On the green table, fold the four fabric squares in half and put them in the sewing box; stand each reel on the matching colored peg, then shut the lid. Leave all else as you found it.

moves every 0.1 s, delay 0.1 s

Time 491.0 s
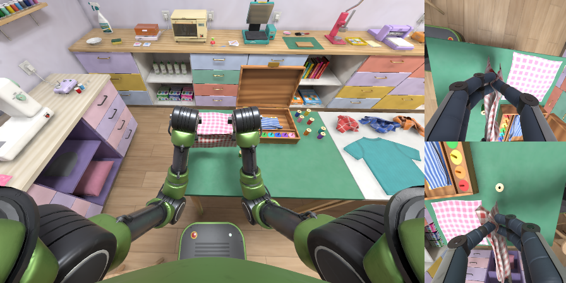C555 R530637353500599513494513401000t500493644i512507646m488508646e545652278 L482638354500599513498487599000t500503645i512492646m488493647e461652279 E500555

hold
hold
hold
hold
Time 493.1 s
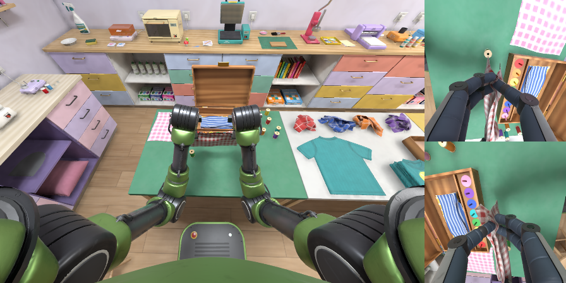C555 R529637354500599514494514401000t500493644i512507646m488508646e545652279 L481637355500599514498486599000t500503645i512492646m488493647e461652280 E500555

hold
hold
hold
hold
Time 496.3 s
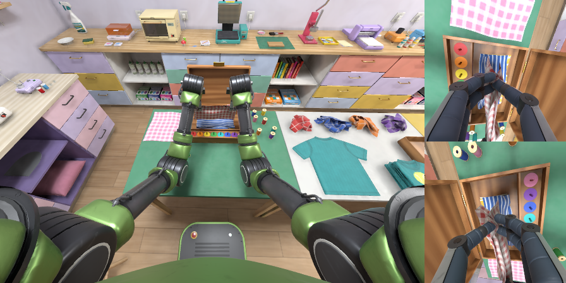C555 R532641407500598518492518402000t500493644i512507646m488508646e544634307 L484642408500598518499482598000t500503645i512492646m488493647e464632308 E500555

R500515529 L500515529502500499500
R500516528 L500516529502500499500
R501516527 L500515528
R501514525 L500514525
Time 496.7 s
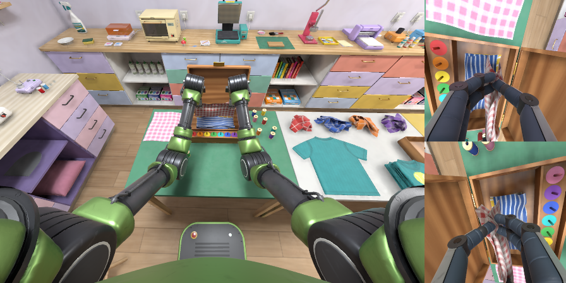C555 R532647418501598520491520402000t500493644i512507646m488508646e544629311 L484648419501598520498480598000t500503645i512492646m488493647e464627313 E500555

R500512522 L500512522
R500509518 L500509517
R500507514 L500507513501500500500
R500504509 L500504509
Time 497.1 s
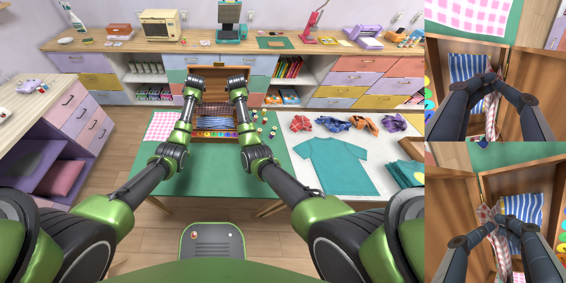C555 R532652425500598520491520402000t500493644i512507646m488508646e544625314 L484652426501598520499480598000t500503645i512492646m488493647e464623316 E500555

R500503505 L500503506
R500502502501499500500 L500502503
R500503500 L500503499
R500505497501500500500 L500505496
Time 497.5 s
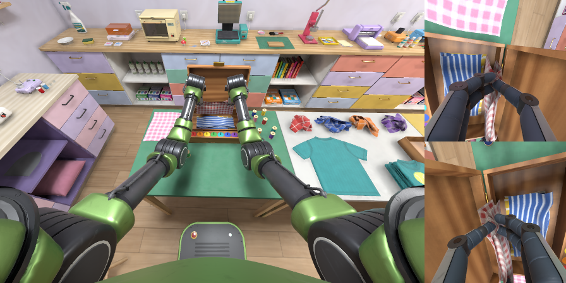C555 R532653428500598520491520402000t500493644i512507646m488508646e544623316 L484653429501598521499479598000t500503645i512492646m488493647e465621318 E500555

R500506494 L500506494
R500506491 L499506491
R500505489 L499506489
R500505487 L499505487
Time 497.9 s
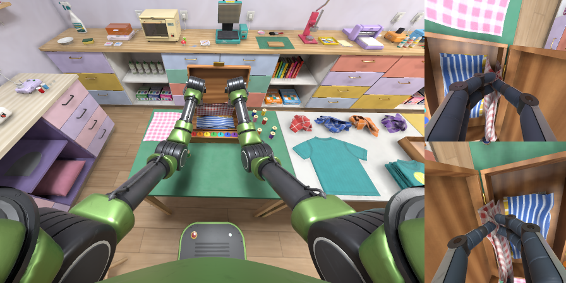C555 R532656426500598521491521403000t500493644i512507646m488508646e545626314 L484656427501598521498479598000t500503645i512492646m488493647e464624315 E500555

R499505487 L500505487
R499505487499500500500 L500505487
R500506487 L500506488
R500507488 L500507488499500500500
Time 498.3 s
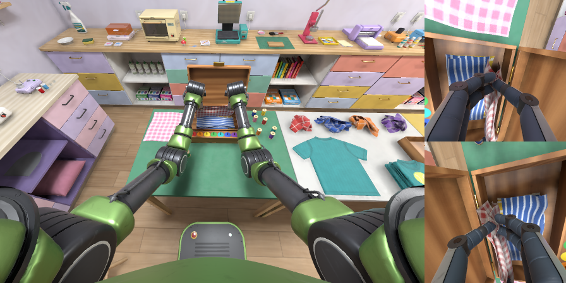C555 R532658422500598521491521403000t500493644i512507646m488508646e545630310 L484658423501598521498479598000t500503645i512492646m488493647e464628312 E500555

R500508488 L500508488
R500507489499500500500 L500508488
R500508489 L500508488499500500500
R500508489 L500508489
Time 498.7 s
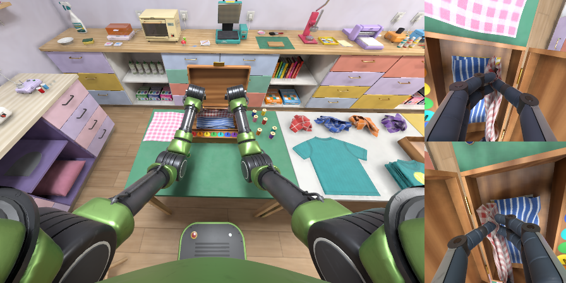C555 R532661419500598520491520402000t500493644i512507646m488508646e545633308 L484661420501598520498480598000t500503645i512492646m488493647e463631309 E500555

R500508489499500500500 L500508489
R500508489 L499508489499500500500
R500508489 L499508489
R500509489499500500500 L499509489
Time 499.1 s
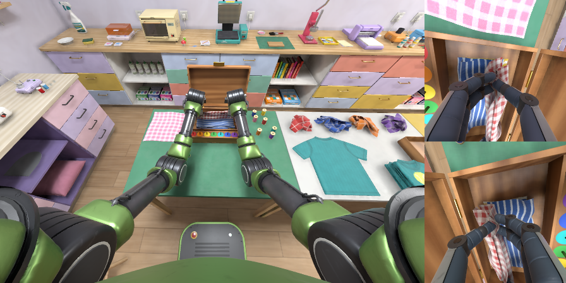C555 R532664415500598519491519402000t500493644i512507646m488508646e545636304 L484665415501598519498481598000t500503645i512492646m488493647e463635306 E500555

R500509489 L500509489499500501500
R500508489 L500508490
R500508489499500500500 L500508490499500500500
R500508489 L500508489499500500500
